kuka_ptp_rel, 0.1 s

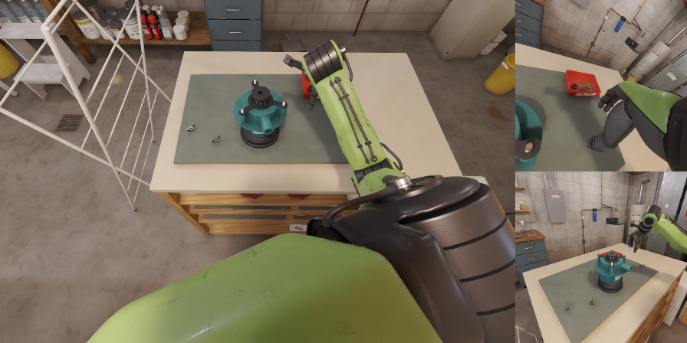R joints 18 33 112 -109 59, 495 -403 200, 4 -2 -100, 46 -89 3, 62, tips 15 8 124, 24 86 125, 7 85 125, -10 41 66. Torso joints 820. Base. Head -24 63. Camera 108 -26 694, 41 -18 -89, -40 -92 0

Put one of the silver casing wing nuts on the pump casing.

PTP_REL {A1 -1.82, A2 1.13, A3 -1.85, A4 1.26, A5 3.71}
GRIP(62.7)
